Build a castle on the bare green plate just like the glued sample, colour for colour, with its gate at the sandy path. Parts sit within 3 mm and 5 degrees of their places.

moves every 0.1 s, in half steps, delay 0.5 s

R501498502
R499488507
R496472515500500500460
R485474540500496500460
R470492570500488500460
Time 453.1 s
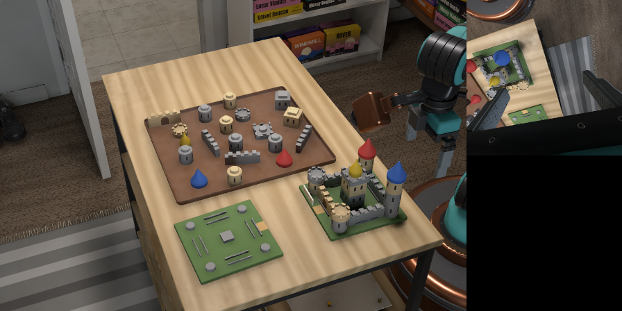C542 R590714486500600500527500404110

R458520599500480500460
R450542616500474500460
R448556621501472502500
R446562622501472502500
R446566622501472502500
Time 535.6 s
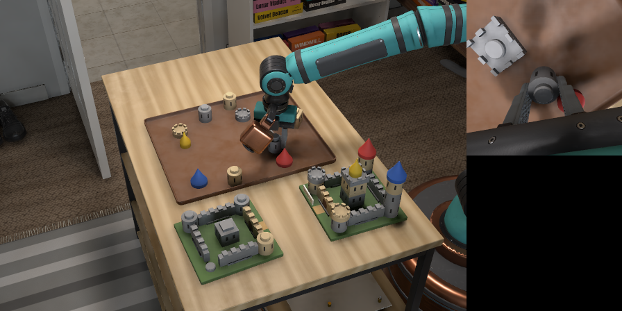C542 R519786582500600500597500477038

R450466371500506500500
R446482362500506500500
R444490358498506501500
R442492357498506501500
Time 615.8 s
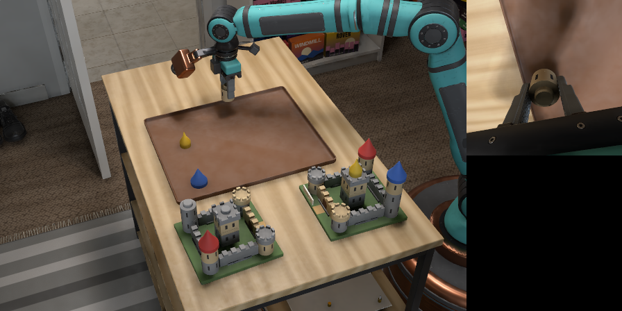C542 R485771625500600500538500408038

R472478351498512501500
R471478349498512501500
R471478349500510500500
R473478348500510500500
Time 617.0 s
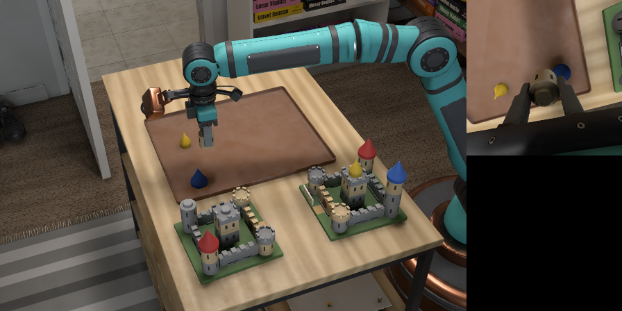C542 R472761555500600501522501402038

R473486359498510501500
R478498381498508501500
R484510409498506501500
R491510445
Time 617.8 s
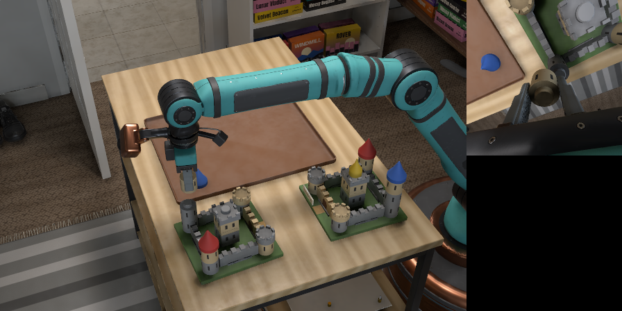C542 R463757512500600501511501401038

hold
hold
hold
R502496504
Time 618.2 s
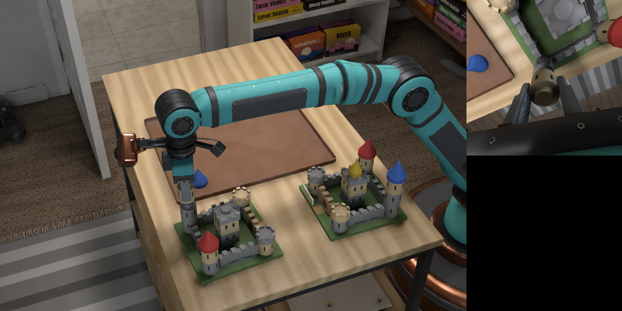C542 R463758508499600500510500401038

hold
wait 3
R503512501
R503526503
R503536503
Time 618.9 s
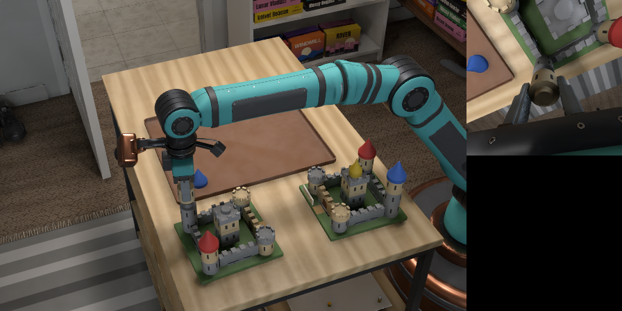C542 R463758509500600500510500401038

R503534501
R503524501500502500500
R503512501500502500514
hold
hold
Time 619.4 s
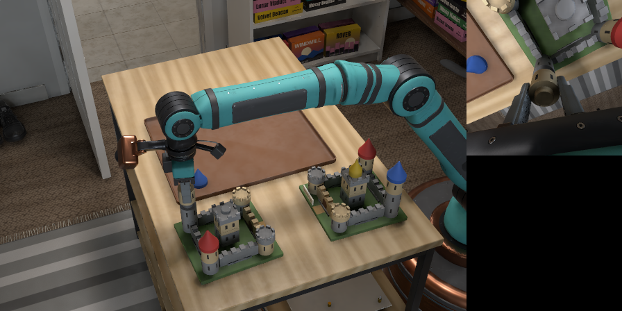C542 R463761509500600500510500401038

hold
R503492501
R503478501
R501456502
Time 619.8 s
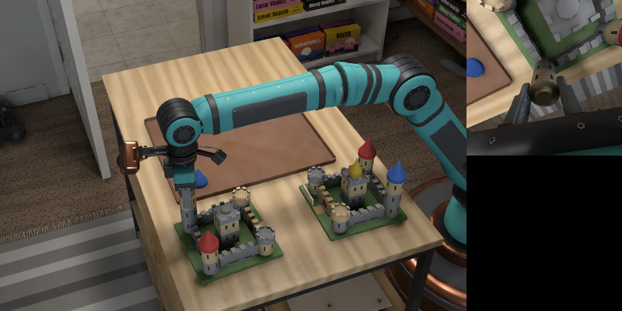C542 R463765509500600500509500400052

R501424508
R503404523500500500510
R508424558
R511462594
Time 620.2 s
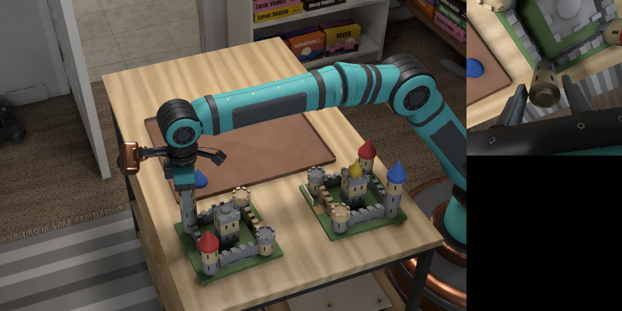C542 R463764509500600500509500400052

R513508619
R515536629
R516554631
R516562631
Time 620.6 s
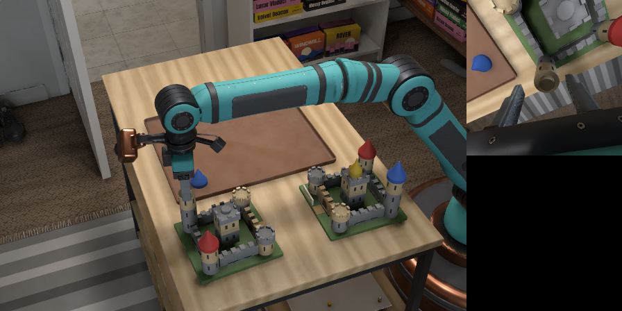C542 R463752512500600500509500400062

R514572621
R512580608
R510580577
R507572547
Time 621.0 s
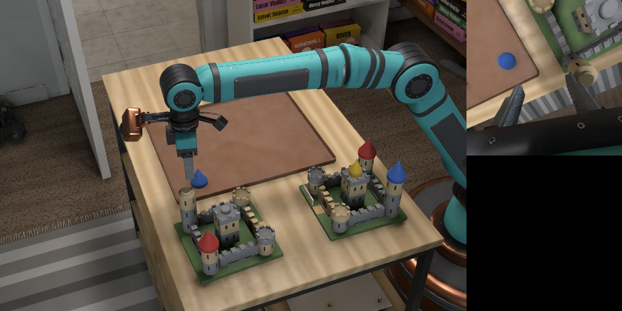C542 R465756531500600500509500400062

R505548522
hold
hold
hold
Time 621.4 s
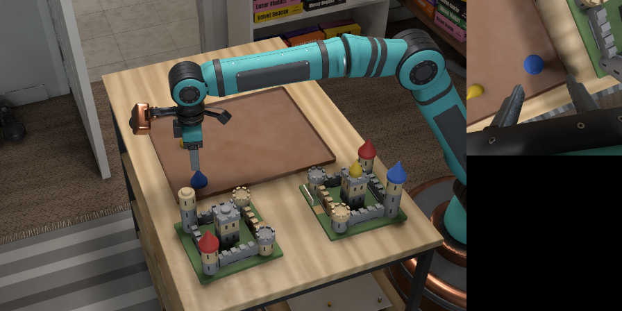C542 R466768548500600500509500400062

hold
hold
hold
hold
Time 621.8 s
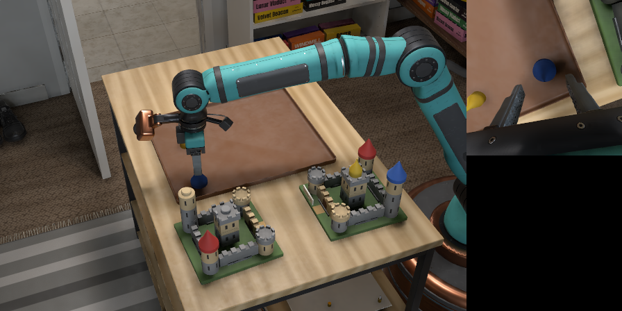C542 R466774551500600500509500400062

R501496497
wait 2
R503514497
R503532497
R503558497
R501572497
R502570499
R502558499
R504536498
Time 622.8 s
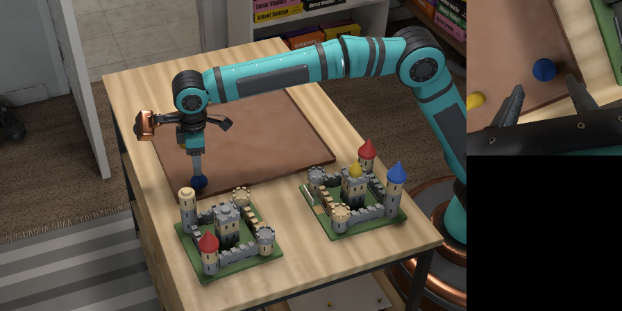C542 R466775551500600500509500400062

hold
R502504499
R502498499500500500490
hold
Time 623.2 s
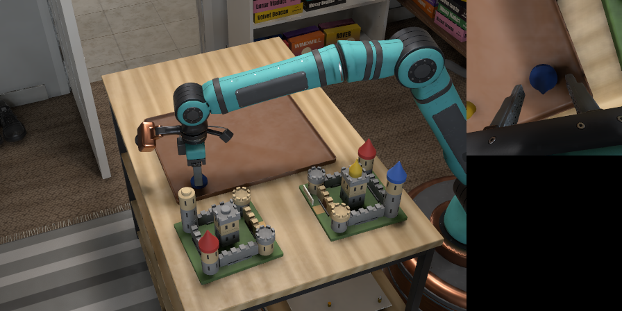C542 R466786550500600500509500400062

R502498499
hold
R502498499500500500482
hold
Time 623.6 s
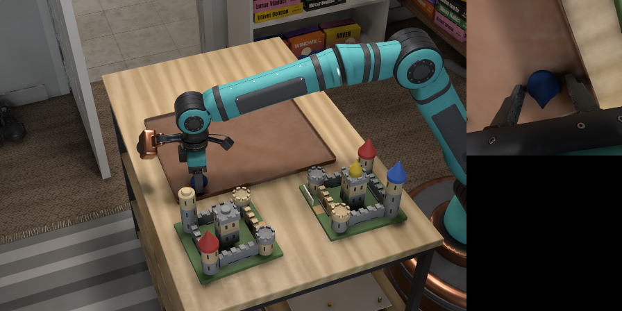C542 R466789550500600500509500400062

R502500499
hold
hold
hold
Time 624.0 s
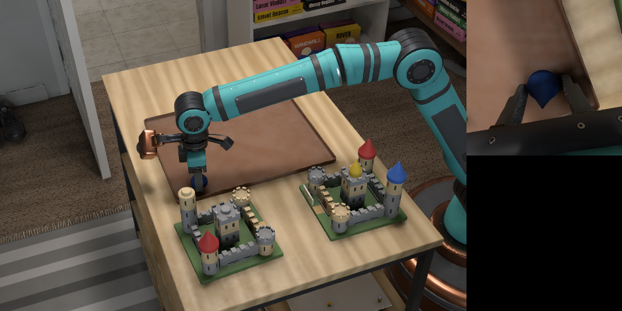C542 R466789550500600500509500400045

R502480499
R501458497
R501424488
R500398474
R497386449
R495386424
R494396402
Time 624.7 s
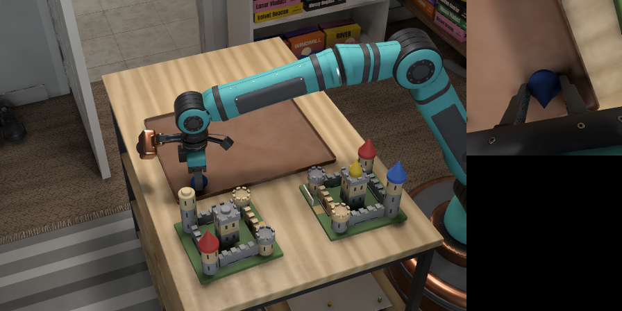C542 R466788550500600500509500400045

R492404392
R492410383
R492414381
R492418381
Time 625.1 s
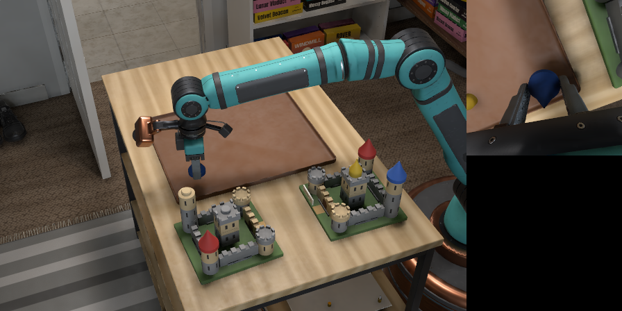C542 R466772544500600500509500400045

R491432386
R493462405
R495494430
R499510459
